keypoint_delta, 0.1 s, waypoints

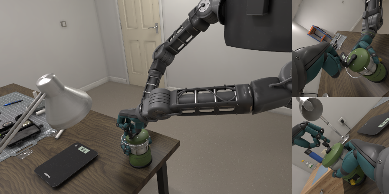R -80 504 653, 37 17 -91, -93 0 -38, 74, tips 15 2 124, 21 92 125, 4 90 125, -12 97 122. L -113 426 620, -38 93 2, 62 27 -74, 0, tips 21 -44 81, 17 -53 126, 6 -44 74, -10 -40 66. Base. Camera 589, -4 42 91, 99 10 0

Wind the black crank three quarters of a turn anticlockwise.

R500500501485500493513500505t500540495i499478500m500489499r500492501 L525501487500500502500500501t500500500i501506498m500500500r500500501 B500500500
